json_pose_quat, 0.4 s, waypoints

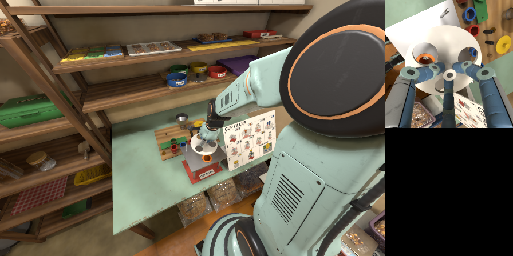R 413 -60 1065, 29 2 -96, 59 -79 16, 16, tips 0 -16 146, 13 8 146, -14 8 147. Base. Head -24 44. Camera 43 176 1576, 65 -30 -70, -41 -91 0
{"arm": {"position": [0.413, -0.060, 1.065], "rotation": [0.038, 0.936, 0.319, 0.141], "gripper": 0.016, "thumb": [0.000, -0.016, 0.146], "index": [0.013, 0.008, 0.146], "middle": [-0.014, 0.008, 0.147]}, "base": [0.000, 0.000, 0.000], "head": [-0.425, 0.769]}

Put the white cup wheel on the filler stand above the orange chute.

{"arm": {"position": [0.414, -0.060, 1.058], "rotation": [0.041, 0.938, 0.330, 0.094], "gripper": 0.001, "thumb": [0.000, -0.004, 0.140], "index": [-0.002, 0.002, 0.138], "middle": [0.003, -0.002, 0.136]}, "head": [-0.423, 0.769]}
